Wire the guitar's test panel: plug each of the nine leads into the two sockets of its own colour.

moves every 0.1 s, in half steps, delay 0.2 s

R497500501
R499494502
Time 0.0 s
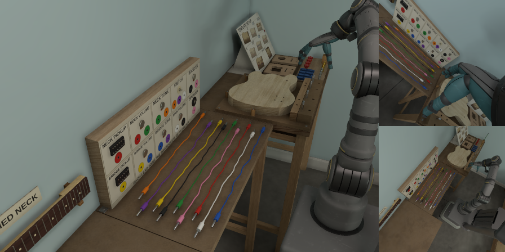C533 R604609515500600500413500549081t513490603i518589604m503590605e609588434

R499480502e500482500
R499462502e500464500
R497444501e500448500
R497438501e501444503
R497438501e501444503
R500450500e499444497
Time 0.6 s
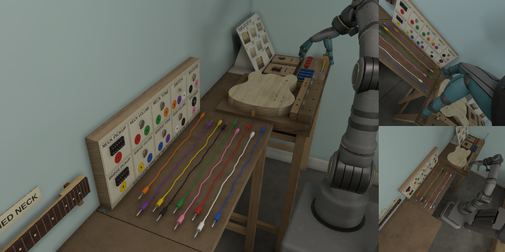C533 R604603515500600500413500549081t513490603i518589604m503590605e609581434

R500468500e498458495
hold
R497496501
hold
hold
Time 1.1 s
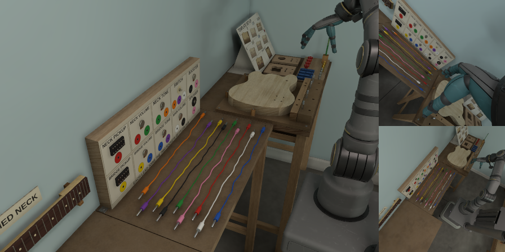C533 R604595515500600500413500549081t513490603i518589604m503590605e609574434

hold
B502497501
B509489504
B518477507
B527465511
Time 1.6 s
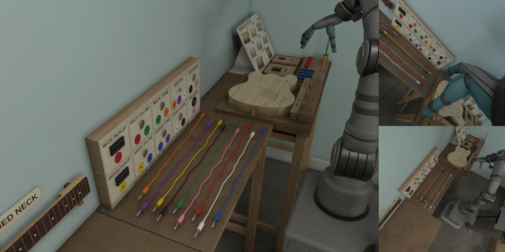C533 R604595516500600501412500548081t513490603i518589604m503590605e608574436

B532458513
B534457514
B531461513
B525469511
B515480507
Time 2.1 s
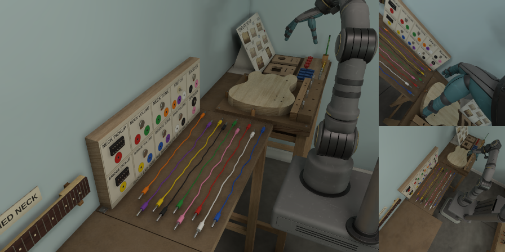C533 R595595540500600500410500545081t513490603i518589604m503590605e604574456

hold
hold
hold
hold
hold
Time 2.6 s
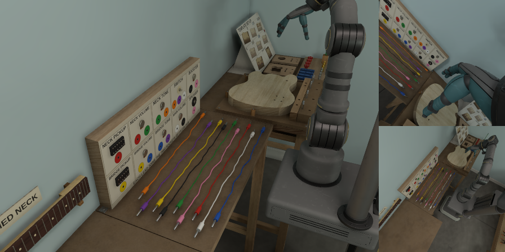C533 R592595548500600500410500543081t513490603i518589604m503590605e602574467

hold
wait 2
Ri499500500m500492500
Ri497500500m500471494
Ri496500500m501453476
Ri496500500m502457463
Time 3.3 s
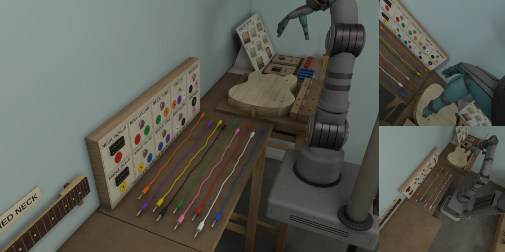C533 R592595548500600500410500543081t513490603i517589604m503585605e602574467

Rm502475466
hold
Rm500498493
Rm500499495
R497498501t500503501i500496501
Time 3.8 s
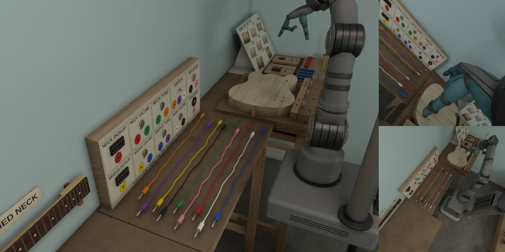C533 R592595548500600500410500543060t513490603i513588604m505537566e602574467

R495492502t500508501i500491498
R488490504t500511497i500488493
R478504506503500499500t500511493i500490490
R466526510507498499500t500511487i500491487
R452552513510498497500t500510489i500491492
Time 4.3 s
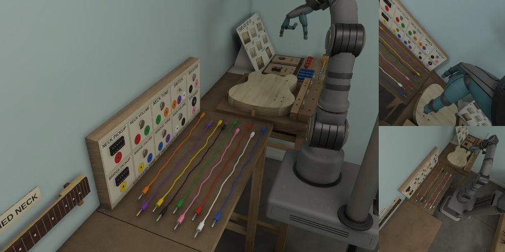C533 R592594548500600500410500543048t513497604i513577604m505536562e602574468

R438576516512498496500t500512492i500490495
R429592517512498496500t501511497i501491499
R422604518515498495500t501510499i501495500
R419610519517498496500t500504499i500496500
R417612519518498498500i500498500
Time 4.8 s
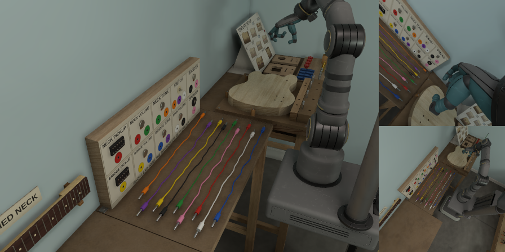C533 R580607551502600507409499542021t514515591i514562591m505536562e599573463

R418612517518498498500
R418612517520500497500t500501500
R418610517523500496500i500497499
R414610515523500496500t501500500i500500499
R412608515523500496500t501500500i500501500
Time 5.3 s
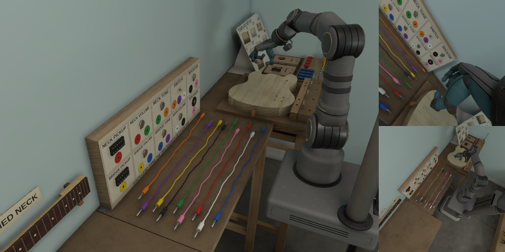C533 R564630555504598520409495540017t513519590i514559592m505536562e598573462

R411608514522502494500t501501500
R410606516522502494500t500501500i500501501
R408606515520502493500
R406604514518502492500
R404604514517502490500
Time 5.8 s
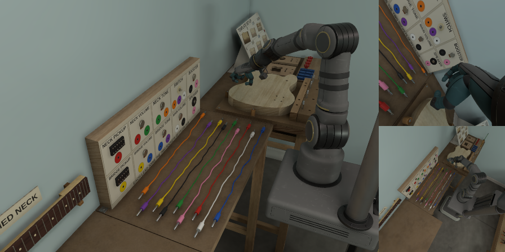C533 R548650559507594533409493540016t514520590i514559591m505536562e596574469

R402602513515502489500
R402602513516504487500
R404604514517504485500
R413602513517504483500e388564539
R430594513517502483500
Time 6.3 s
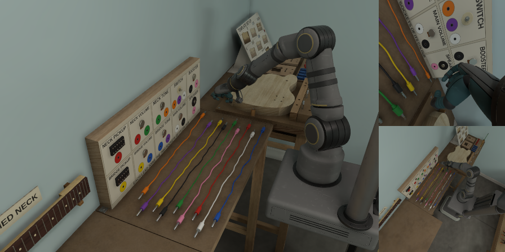C533 R528673562515589544409495541016t514520590i514559592m505536562e582583487

R451578510514502486500
R471550508
hold
hold
hold
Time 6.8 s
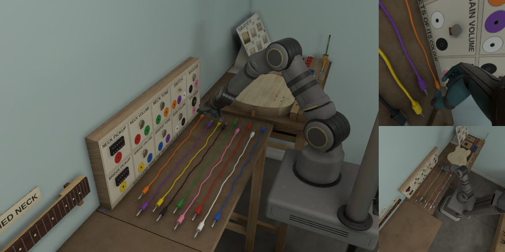C533 R517689564524582551409500542016t514520590i514559592m505536562e568593491

hold
R501512503500498496500
R506526502497498492500
R506538502496496490500
R506542500496496490500
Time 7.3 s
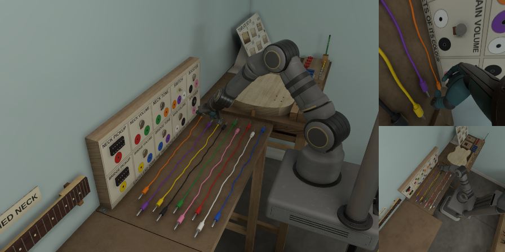C533 R517691564525582552409502542016t514520590i514559592m505536562e567594491

R504540501496498490500
R502534501496498490500
R500524500
hold
hold
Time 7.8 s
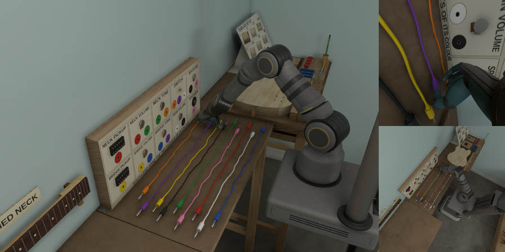C533 R518698564530581550409510540016t514520590i514559592m505536562e562598492

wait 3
R502502501
R502506501
R500508500
R500508500
R498506499
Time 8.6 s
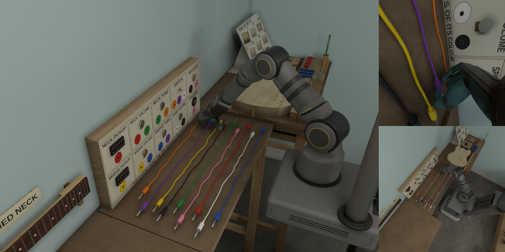C533 R518700564530581549409510540016t514520590i514559592m505536562e562599493

R500506500
R500508500
R500500500
hold
hold
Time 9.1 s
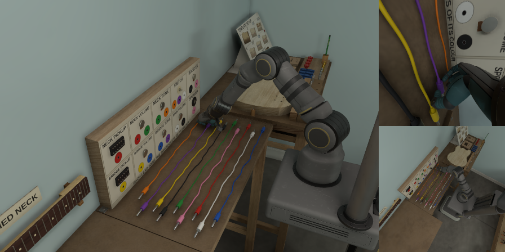C533 R518700564530581550409510540015t514520590i514559591m505536562e562600493

hold
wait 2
Ri500499500
R504502500503500508500
R504502500506500517500
R504500501508500518500
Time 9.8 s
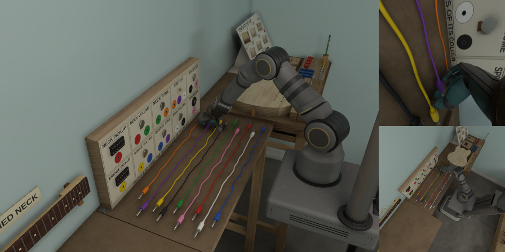C533 R518700564530581550409510540015t514520590i514559592m505536562e562599494

R499498502
hold
R498498499
Ri500501500
hold
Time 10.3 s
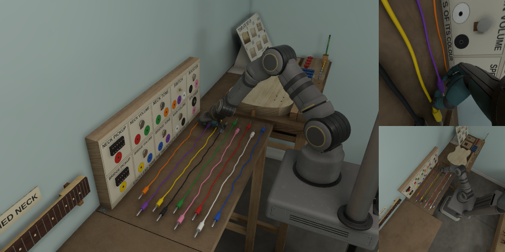C533 R518700564523582553408501540015t514520590i514558592m505536562e568599498

hold
Rt501505500i501495500
hold
hold
Ri500495500
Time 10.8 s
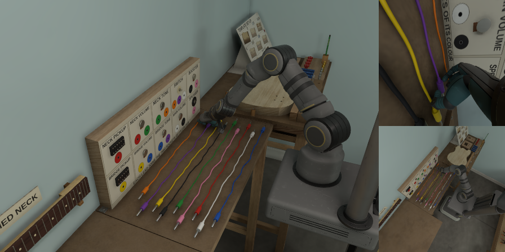C533 R518700564523582553408500540013t514522590i514557592m505536562e568599498

Ri500495500
Rt500501500i500495500
Rt500502500i501495500
Rt500503500i501495500
Rt500499500i500499500
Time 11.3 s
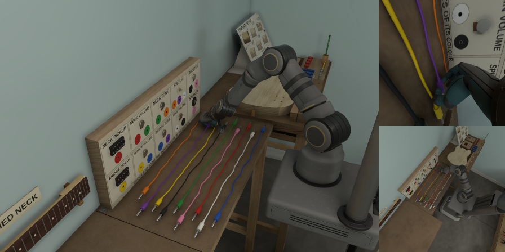C533 R518700564523582553408500540006t515525590i515550592m505536562e568599498

Rt500506497i501493496m500500499
Rt501513494i502487492m500500497
Rt502518491i504484489
Rm500500497
Ri502484489m500500497
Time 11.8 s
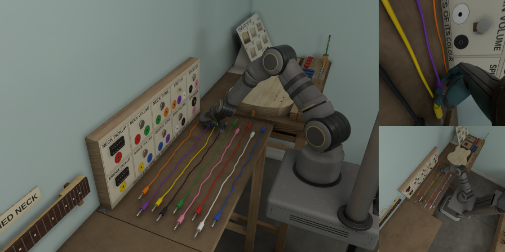C533 R518700564523582553408501540004t514526590i516548592m505536561e568599498

hold
Rt502518490m500500497
hold
hold
Rm500500498
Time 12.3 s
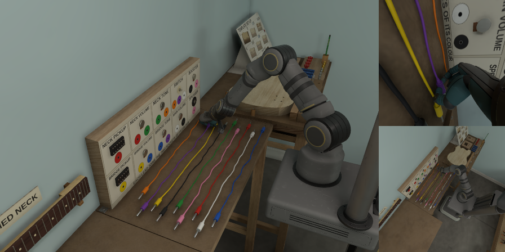C533 R518700564523582553408500540002t514527590i516548592m505536556e568599498

hold
hold
Ri503483489m500501498
hold
R500492500
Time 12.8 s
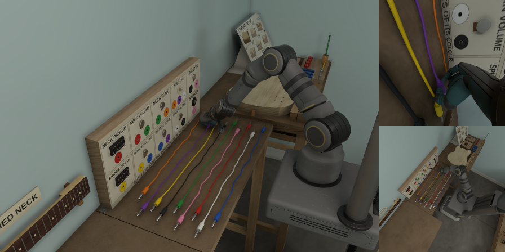C533 R518700564523582553408500540002t514528590i516548592m505536554e568599498

R500468500500498500500
R499444497498492499500
R496430488498478499500
R492430477496466499500
R485438462496458499500
